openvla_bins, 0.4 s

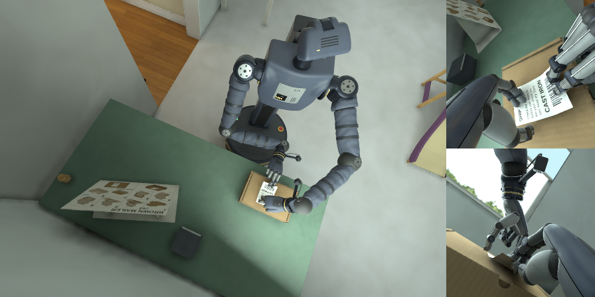R 245 185 1100, -38 90 20, -14 16 -98, 0, tips 15 40 124, 24 50 125, 7 51 125, -10 43 56, -22 42 51. L 234 266 1086, 3 30 95, 99 13 -7, 39, tips 15 -19 124, 23 -73 125, 6 -74 125, -10 -40 66, -21 -39 59. Base. Camera 1981, 5 -28 -96

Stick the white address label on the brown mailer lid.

128 128 128 128 128 128 0 128 128 128 128 128 128 128 128 128 128 128 128 128 128 128 136 110 129 128 128 128 107 128 128 128 128 128 128 128 128 128 128 128 128 128 128 128 128 128 128
